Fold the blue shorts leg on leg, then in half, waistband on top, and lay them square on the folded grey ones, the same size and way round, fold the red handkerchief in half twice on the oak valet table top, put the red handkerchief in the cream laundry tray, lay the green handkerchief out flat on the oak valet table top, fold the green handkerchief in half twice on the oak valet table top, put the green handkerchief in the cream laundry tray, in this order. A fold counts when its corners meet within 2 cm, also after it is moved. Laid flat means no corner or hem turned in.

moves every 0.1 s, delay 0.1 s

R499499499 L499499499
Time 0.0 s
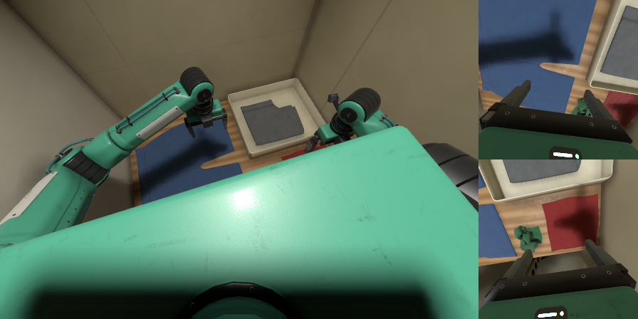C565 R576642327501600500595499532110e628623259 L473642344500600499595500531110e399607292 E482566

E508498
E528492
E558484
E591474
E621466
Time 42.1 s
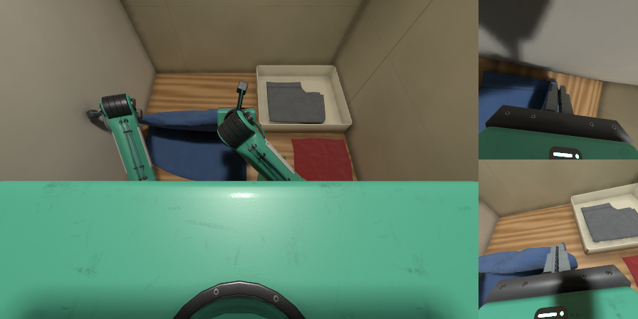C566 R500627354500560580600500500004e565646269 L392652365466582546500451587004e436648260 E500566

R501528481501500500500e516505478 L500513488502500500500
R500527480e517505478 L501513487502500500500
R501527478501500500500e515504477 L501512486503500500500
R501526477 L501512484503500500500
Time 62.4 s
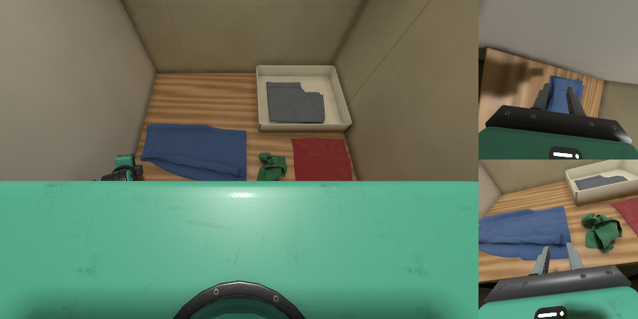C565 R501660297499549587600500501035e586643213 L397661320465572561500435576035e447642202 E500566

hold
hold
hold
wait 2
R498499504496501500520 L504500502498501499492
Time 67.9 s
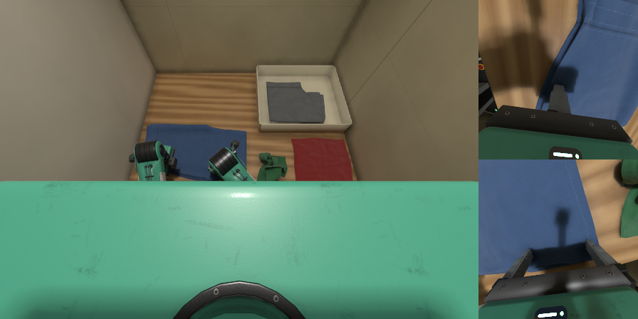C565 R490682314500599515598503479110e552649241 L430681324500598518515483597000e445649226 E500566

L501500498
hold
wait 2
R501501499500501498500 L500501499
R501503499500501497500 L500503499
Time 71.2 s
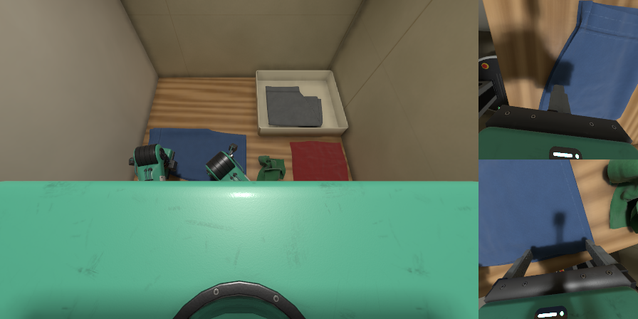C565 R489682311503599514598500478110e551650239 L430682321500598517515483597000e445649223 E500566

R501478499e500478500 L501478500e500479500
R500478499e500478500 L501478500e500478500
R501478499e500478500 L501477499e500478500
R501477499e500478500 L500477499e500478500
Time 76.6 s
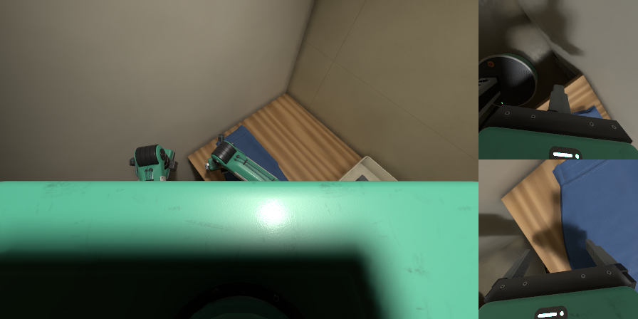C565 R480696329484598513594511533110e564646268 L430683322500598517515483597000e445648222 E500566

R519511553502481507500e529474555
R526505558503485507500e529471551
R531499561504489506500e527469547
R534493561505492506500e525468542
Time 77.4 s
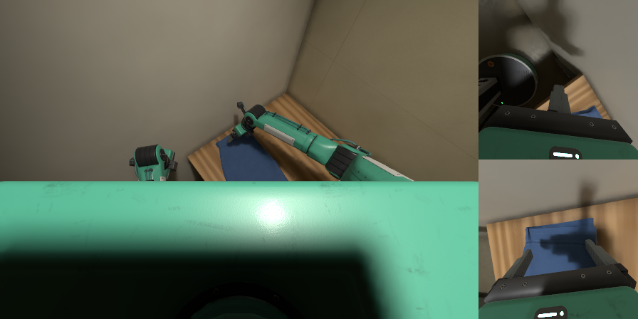C566 R502696378463592516572518567110e587621307 L430683321500598517515483597000e445648221 E500566

R518489525504500502500e507487512
R510493514e503492507
hold
hold
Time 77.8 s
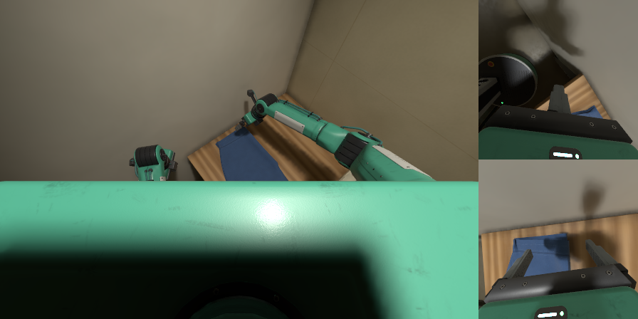C566 R508693388461590520572517568110e589617310 L430683321500598517515483597000e445648221 E500566

R500499499
R500499499
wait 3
R499500498
hold
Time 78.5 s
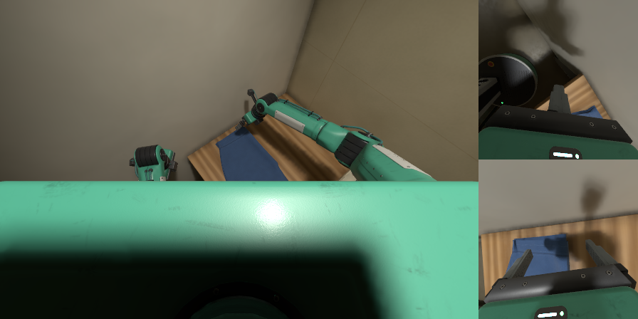C566 R508693388461590520572517568110e589617310 L430683321500598517515483597000e445648221 E500566

hold
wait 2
L503499504501501500500
L510497513503503500500e494502510
L519495524505506500500e488503516
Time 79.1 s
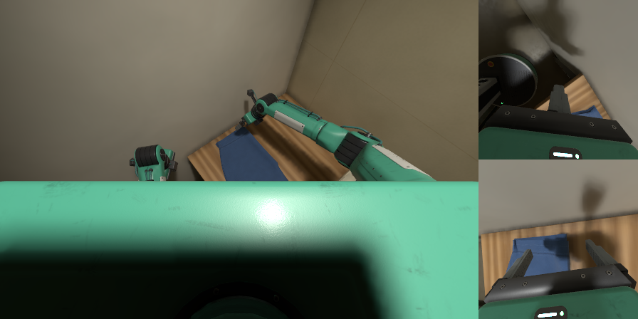C566 R508693388461590520572517568110e589617310 L431683322500598518516482597000e444648223 E500566

L527493534507510500500e484504523
L535491541508512500500e480504529
L543490545510514501500e476503534
L548490544510516502500e473501538
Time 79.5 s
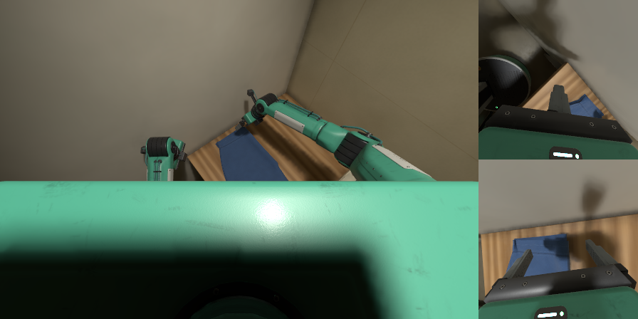C566 R508693388461590520572517568110e589617310 L443680338503596528530473592000e436650234 E500566

L551492541510518502500e470499541
L551495536510518503500e468496543
L548500529509518504500e466492544
L541506521507517505500e466489543
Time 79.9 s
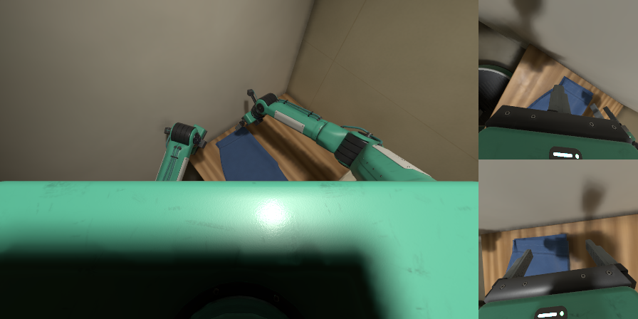C566 R508693388461590520572517568110e589617310 L462678352506592538550464579000e427649246 E500566

L532512514506516505500e467487541
L522516509505515506500e469485537
L512519505503513506500e471483534
L504519503502510506500e475483529
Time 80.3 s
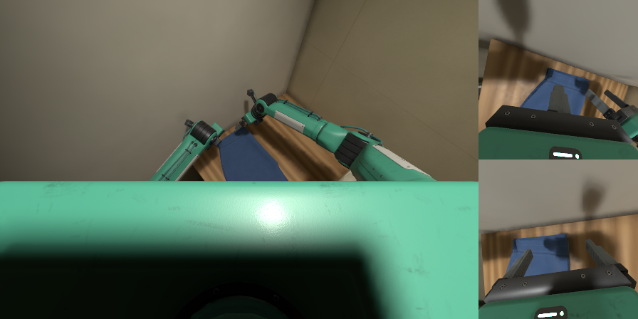C566 R508693388461590520572517568110e589617310 L476684360508589545571464560000e411642266 E500566

L498518501501508506500e479485524
L495516500501506505500e483488519
L494512500500504503500e488491513
L496506499500502501500e494494508
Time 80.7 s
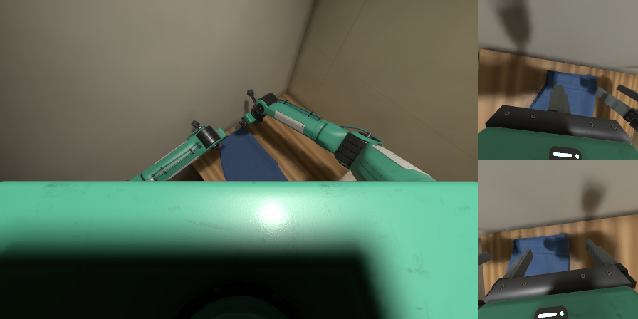C566 R508693387461590520572517568110e589617310 L476691361505589546579468552000e404638273 E500566

L499501499500501501500
hold
L501499499
hold
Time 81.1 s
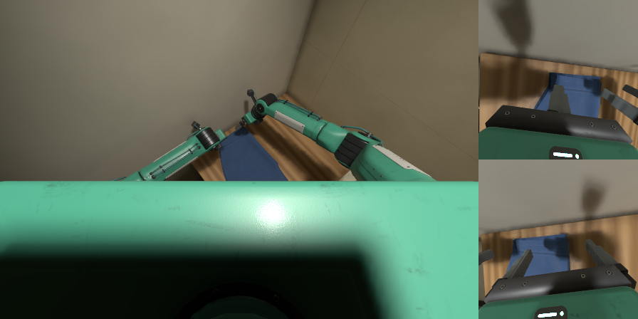C566 R508693388461590520572517568110e589617310 L475693361505589546581470550000e403636274 E500566

hold
hold
hold
L499499498
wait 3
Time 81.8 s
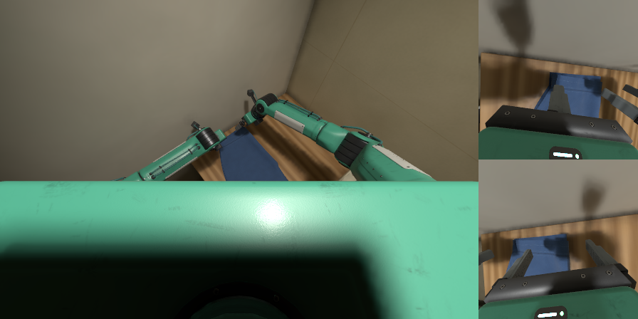C566 R508693387461590520572517568110e589617310 L474693361505589545581470551000e402636274 E500566

R500500501500501500467 L500501503499500500522
R500502502499501499460 L500504506499500499540
R499505504499500498460 L500507509498499499535
R498507505498500498460 L500510510497499499500
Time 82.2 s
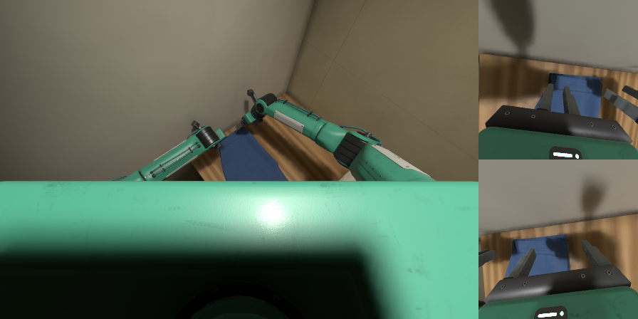C566 R508694388462590519573517567074e587617311 L474694362505589544581470551042e404636276 E500566

R498510505498500498476 L499511510496500499500
R499511505498500498500 L498513509496500499500
R499513503498500498500 L498515506
R499514502 L498516503499499500500
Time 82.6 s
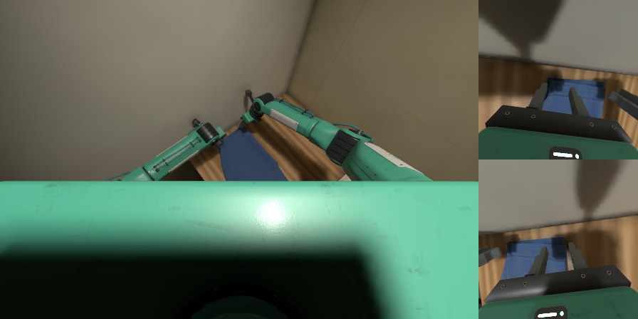C566 R507698390464592516573517567043e582617312 L474699366506592540580472553045e406636278 E500566

R499514501 L497515501
R499512500 L499513501500500500500
R500510500 L500510500
R500507500 L500507500
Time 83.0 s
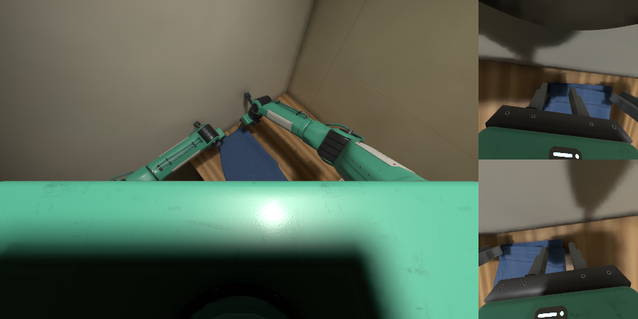C566 R507704391465592515573517566043e576618312 L473706368506592539579472554045e409637279 E500566

R500503499 L500503499
hold
hold
L500499499
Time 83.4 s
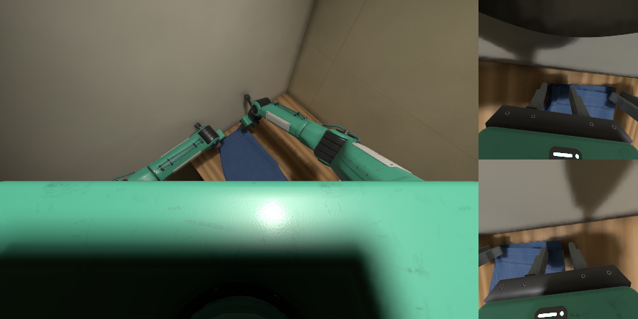C566 R507707392465592515573517566043e574618312 L473708368506592539580472554045e409637279 E500566

hold
R500499499
R500500499 L501500499
R500502499 L501502498
R500504499 L502504497
R500505499 L502504498e502499505
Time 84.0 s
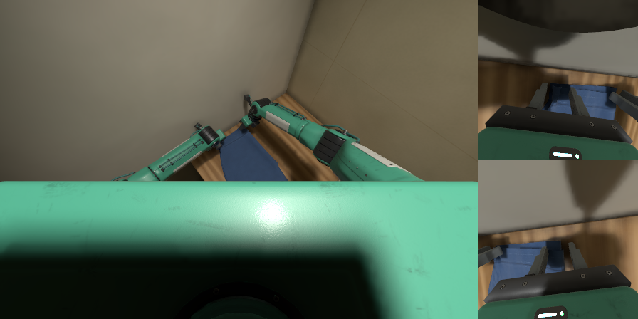C566 R507708392465592515573517566043e573618312 L473709368506592539580472554045e410637278 E500566

R501505499 L501504499
R500504498 L500504500
R500504498 L500505499499500500500
R500497499 L500499499500500500500
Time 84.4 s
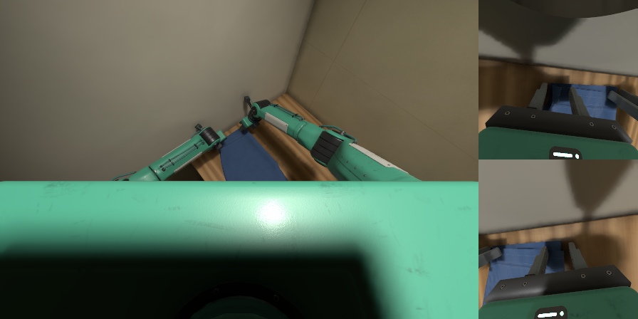C566 R507710392465592515573517566043e571619312 L474710368506592539580472554045e410637279 E500566

hold
hold
hold
hold
hold
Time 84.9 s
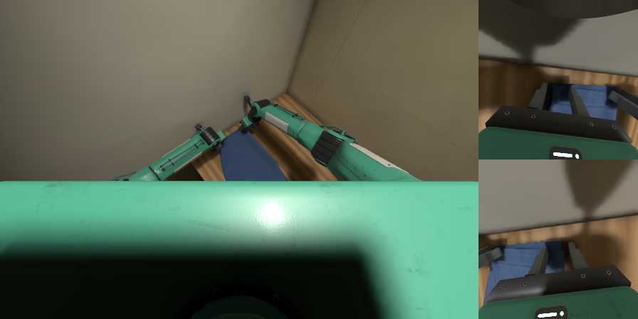C566 R507709392465592515573517566043e572618312 L474710368506592539580472554045e410637279 E500566

R500500499 L500500499498499502500
R500501499 L500502499494498506500
R499502499 L500503499494498507500
R499502499 L501502499
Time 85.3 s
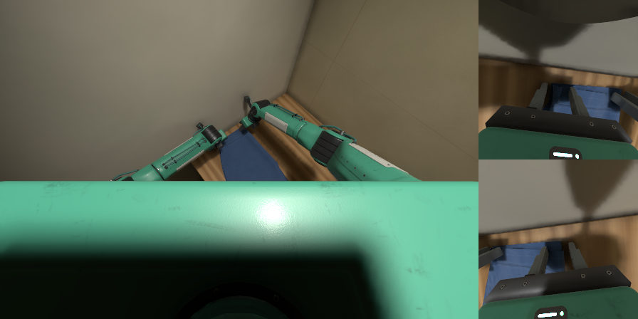C566 R507710392465592515573517566043e571618312 L474710368500594534580479556045e412637281 E500566

R499502499500500499500
R500501499 L500501499500500500500
R499501499
hold
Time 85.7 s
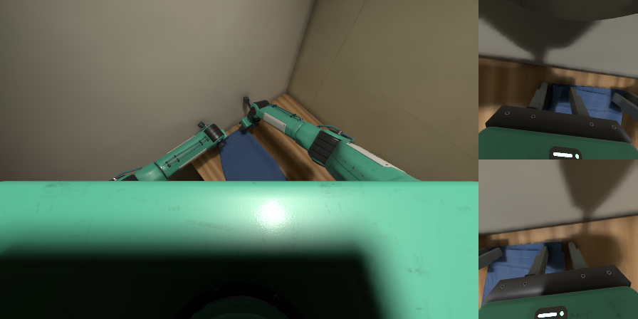C566 R506711392466593515573516566043e569618313 L473711368498595533580482557044e414637283 E500566

R499501499500500501495 L501502499500500499495
R498501498 L502502500501501498500
R497501497499499502495 L503502502503501497495
R496501497498499502500 L504502502503501496500
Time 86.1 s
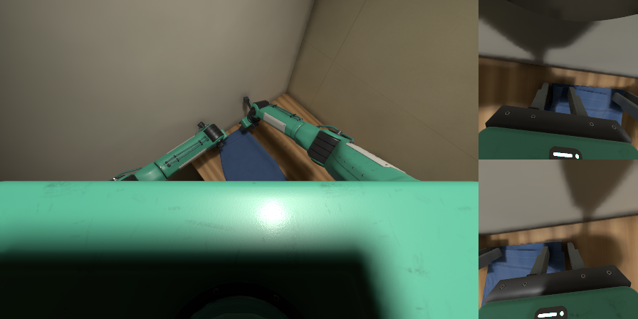C566 R506711392465592515573517566034e569619313 L474711368499594534580480556035e414637283 E500566

R497500497498499502495 L504501502503501496494
R496501497498499502500 L505501503503502496500
R497501497499499502494 L503500503503502496492
R497500497499499502500 L504500503504501496500
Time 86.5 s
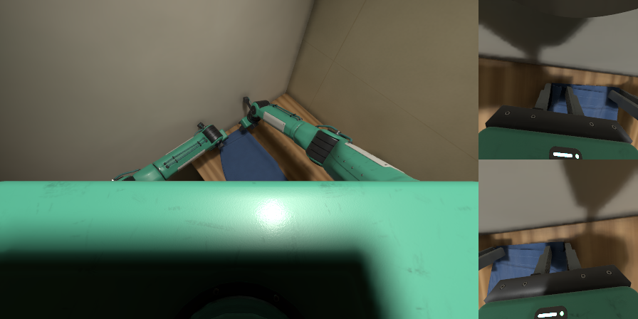C566 R505711392463592512572520567023e568618313 L475711369504593536580476555023e413637282 E500566

R498500497499499502495 L503499502504501497495
R497500496499499502500 L503500502503501497500
R498500496499499502494 L502499502502501497493
R498500497 L503499502
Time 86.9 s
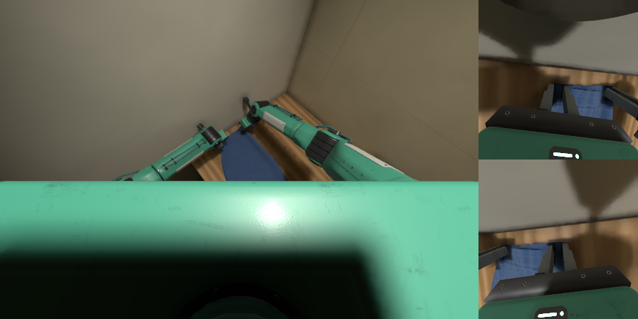C566 R504711390460591510570523567014e567619313 L476711370509591540580470552012e412637280 E500566

R498499497500500500493 L503499501501500500494
R498500497500501500493 L503499501500500500494
R499501497 L502500501500500500495
R499501497500500500500 L501500501500500500495
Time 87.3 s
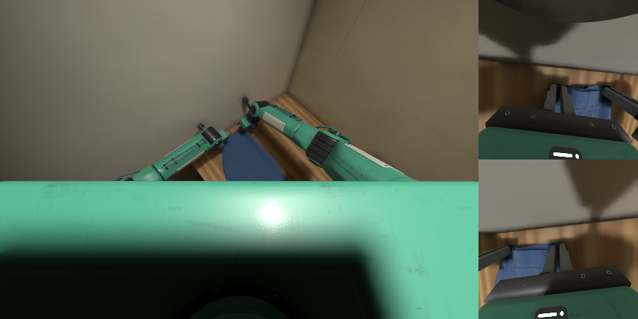C566 R503711390460591510571524567007e567619312 L477711370509591540580469552008e412637281 E500566

hold
L500500500
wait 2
R501501498
R503497497 L501496497501500500500
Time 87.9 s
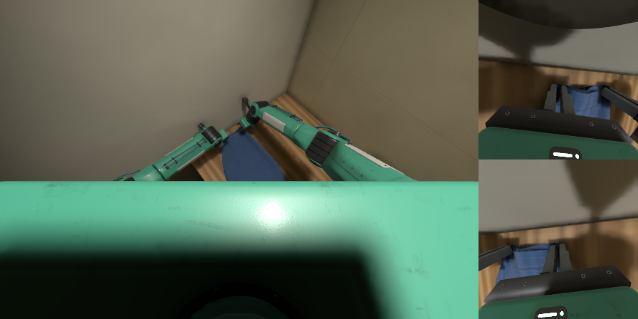C566 R503711390460591510570524567007e568619312 L477711371509591540580469552008e413637281 E500566

R505492496501500500500 L501491495
R508487494502500500500 L503486492502499501500
R510482492502500500500 L504482489502499502500
R511480491502501500500 L506481487503500502500
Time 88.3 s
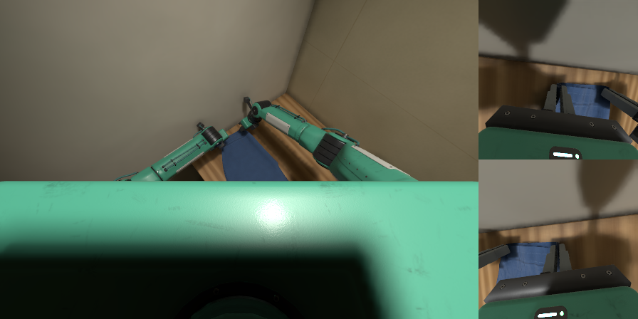C566 R505706387460591512570522568006e577620310 L478706367508590542580469552008e411638278 E500566

R511480490502501501500 L506481486
R510481489502500501500 L507482486502500501500
R511482488502500500500 L507482487502500502500
R511483488 L508483486502500502500
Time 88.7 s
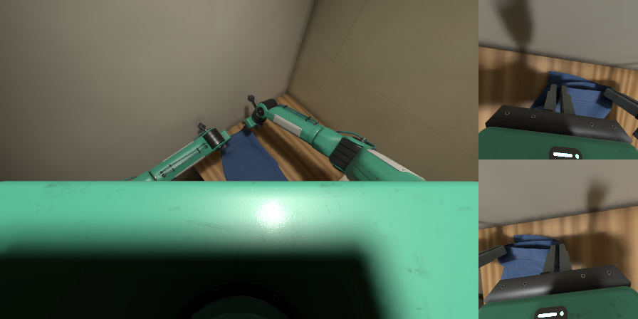C566 R510698384460590515571520568006e589620307 L481698362506589545580469551008e410639275 E500566

R511484488502500500500 L509483486502500502500e500501498
R510485488 L509486486e500501499
R510488489501501500500 L508488488501500501500e502501499
R508491492501501500500 L506491490501500501500
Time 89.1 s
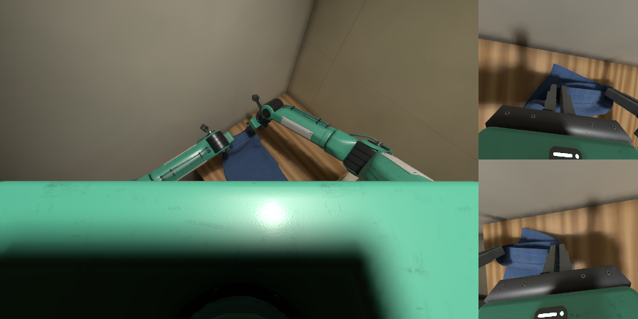C566 R514692379460590518571519567006e597620303 L484692357504588547581469550008e409639273 E500566

R506493494 L504493492501500501500
R504495496 L502496495
hold
hold
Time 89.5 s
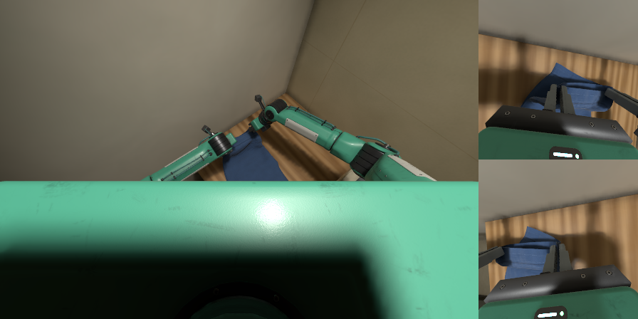C566 R516691377460590518572519567006e600619302 L486690355504588548581469550008e410640273 E500566

R500499501
hold
R501498500501500500500 L499498498500500501500
R503493497502500500500 L502493495501499502500
R506488493503500501500 L506488492502499503500
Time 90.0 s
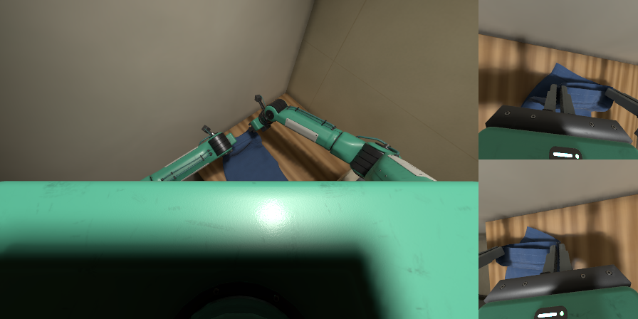C566 R516690377459589519571518568006e601619301 L486690355503588548581470550008e410640272 E500566

R509483489504500502500 L509483488503500504500
R511480486504501502500 L511480486504500504500
R512478484504501502500 L513478484504499505500
R512478484505500502500e525492488 L514478483504499505500e511502502
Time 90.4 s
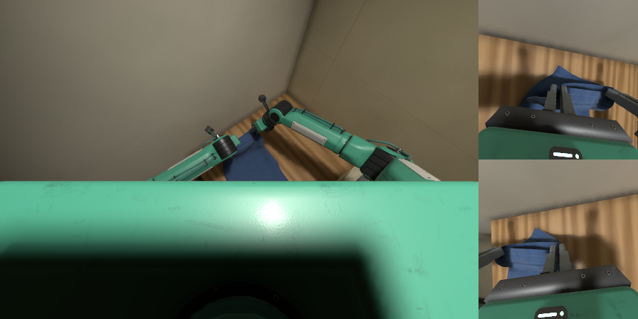C566 R519684373458588523571517568006e608619298 L489684351499586551582471549008e412641271 E500566

R512479483505500502500 L514478482504500505500
R513478482505500502500 L514478482505500505500
R513479481505500503500 L514479482505499505500
R513479482505500504500 L513479482505499505500
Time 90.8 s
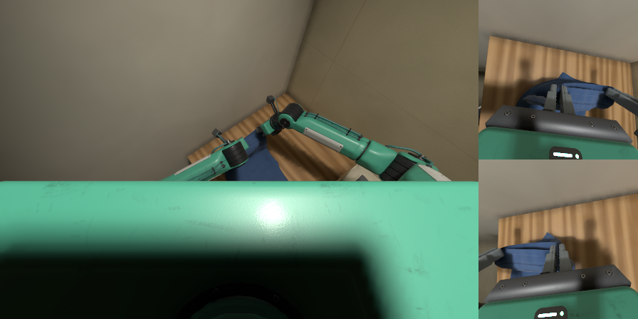C566 R524675366455585529571514569006e619616291 L495675344493582557584474548008e417642271 E500566

R514479482504500504490 L514478481505500504500
R514478481504500504500 L514479481505500504500
R514480480505500504500 L514480481505500504500e515502503
R514483480505500504500 L514483480504500504500e515502503
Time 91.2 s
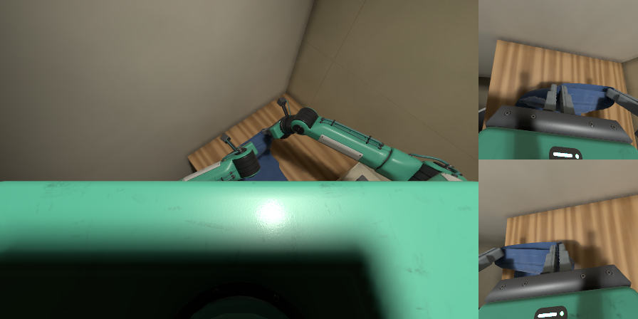C566 R530667359451580535571514569006e629612283 L501667337488577562585476546008e423644270 E500566

R515488478505500504500 L516487478504500504500e517502500
R516493477504500503500 L517494477504500503500
R517502477 L517503477503500502500
R516510478 L516511478
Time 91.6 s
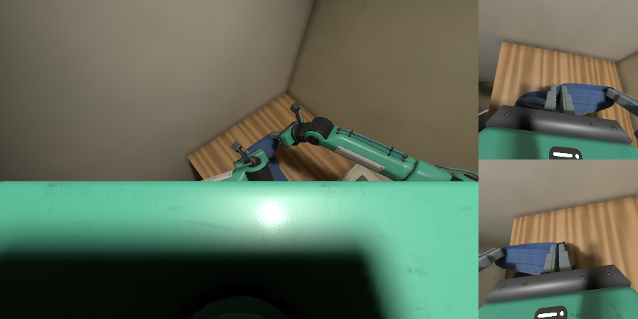C566 R537662350446574540570512570005e640606270 L509662328483572567587478545008e431645269 E500566

R515516479 L515516480
R515518480 L514519480
R515519480 L514519480499500499500e510503490
R514519480499500499500 L514518480e510503491
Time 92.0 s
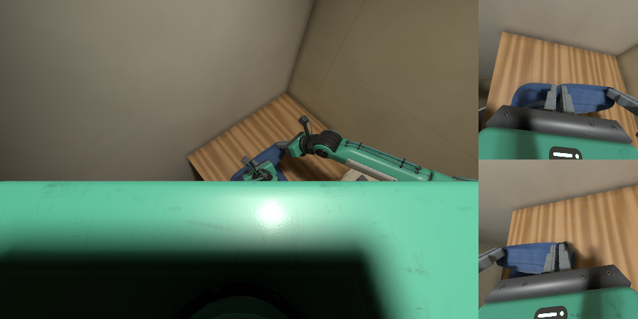C566 R543668342446574540570512570005e644604265 L514668320483572568587479545008e435647265 E500566

R514519480499500498500 L514519480499500499500e510503490
R514520480498500498500 L514520480499500499500
R514520481497500498500 L513520481498500499500
R514520482497500498500 L513520481498500498500
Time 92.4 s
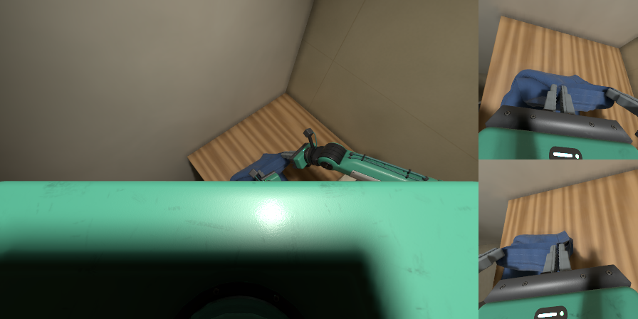C566 R550677334448576538570513570005e647602258 L521677312483573567586478545008e440648259 E500566

R514521481498500498500 L514520481
R514520481498500497500 L514521481499501499500
R514520481497500497500 L514521481499501499500e511500492
R513519482497500497500 L513520481498500499500e511500493
